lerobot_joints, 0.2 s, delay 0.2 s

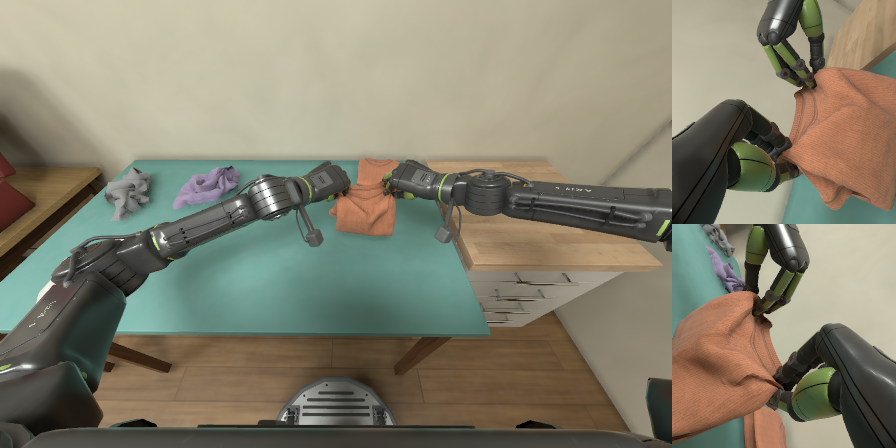R joints 105 57 -120 110 7 -5 60, 556 -140 988, 59 22 -78, 32 82 47, 1, tips 13 35 125, 20 52 126, 5 51 126, -12 47 122, -28 49 109. L joints 63 34 -68 110 29 -43 18, 552 -9 986, 60 -17 -78, -39 79 -47, 1, tips 14 -38 126, 21 -56 126, 4 -54 128, -13 -47 122, -27 -49 109. Torso joints 400. Base. Head 0 48. Camera 103 -2 1367, 67 0 -74, 0 -100 0
{"right_j1.pos": 104.5, "right_j2.pos": 56.8, "right_j3.pos": -120.0, "right_j4.pos": 109.7, "right_j5.pos": 7.1, "right_j6.pos": -5.1, "right_j7.pos": 60.3, "right_grip.pos": 2, "right_thumb_x.pos": 13.3, "right_thumb_y.pos": 35.1, "right_thumb_z.pos": 125.4, "right_index_x.pos": 20.5, "right_index_y.pos": 51.9, "right_index_z.pos": 126.1, "right_middle_x.pos": 4.7, "right_middle_y.pos": 51.3, "right_middle_z.pos": 126.5, "right_ring_x.pos": -12.3, "right_ring_y.pos": 47.0, "right_ring_z.pos": 121.8, "right_little_x.pos": -28.1, "right_little_y.pos": 49.1, "right_little_z.pos": 108.8, "left_j1.pos": 62.7, "left_j2.pos": 33.9, "left_j3.pos": -68.1, "left_j4.pos": 110.4, "left_j5.pos": 29.2, "left_j6.pos": -43.3, "left_j7.pos": 17.8, "left_grip.pos": 1, "left_thumb_x.pos": 14.3, "left_thumb_y.pos": -38.5, "left_thumb_z.pos": 125.7, "left_index_x.pos": 21.2, "left_index_y.pos": -55.8, "left_index_z.pos": 126.3, "left_middle_x.pos": 4.0, "left_middle_y.pos": -53.5, "left_middle_z.pos": 128.1, "left_ring_x.pos": -12.6, "left_ring_y.pos": -46.5, "left_ring_z.pos": 122.0, "left_little_x.pos": -27.3, "left_little_y.pos": -49.1, "left_little_z.pos": 109.0, "t1.pos": 399.6, "forward.pos": 0.0, "left.pos": 0.0, "turn_left.pos": 0.0, "pan.pos": 0.1, "tilt.pos": 47.9}

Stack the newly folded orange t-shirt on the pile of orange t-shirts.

{"right_j1.pos": 104.1, "right_j2.pos": 57.0, "right_j3.pos": -119.6, "right_j4.pos": 108.7, "right_j5.pos": 6.8, "right_j6.pos": -4.2, "right_j7.pos": 60.0, "right_grip.pos": 0, "right_thumb_x.pos": 16.6, "right_thumb_y.pos": 57.3, "right_thumb_z.pos": 117.6, "right_index_x.pos": 19.6, "right_index_y.pos": 38.9, "right_index_z.pos": 121.4, "right_middle_x.pos": 4.9, "right_middle_y.pos": 43.6, "right_middle_z.pos": 122.5, "right_ring_x.pos": -12.3, "right_ring_y.pos": 47.5, "right_ring_z.pos": 121.7, "right_little_x.pos": -28.0, "right_little_y.pos": 49.0, "right_little_z.pos": 108.7, "left_j1.pos": 62.5, "left_j2.pos": 32.9, "left_j3.pos": -68.0, "left_j4.pos": 109.2, "left_j5.pos": 28.2, "left_j6.pos": -42.7, "left_j7.pos": 17.8, "left_grip.pos": 0, "left_thumb_x.pos": 17.1, "left_thumb_y.pos": -61.8, "left_thumb_z.pos": 116.9, "left_index_x.pos": 20.1, "left_index_y.pos": -43.6, "left_index_z.pos": 121.6, "left_middle_x.pos": 4.4, "left_middle_y.pos": -43.7, "left_middle_z.pos": 123.2, "left_ring_x.pos": -12.6, "left_ring_y.pos": -47.2, "left_ring_z.pos": 122.0, "left_little_x.pos": -27.1, "left_little_y.pos": -49.4, "left_little_z.pos": 109.0, "t1.pos": 399.6, "forward.pos": -0.1, "left.pos": 0.0, "turn_left.pos": 0.0, "pan.pos": 0.3, "tilt.pos": 47.9}
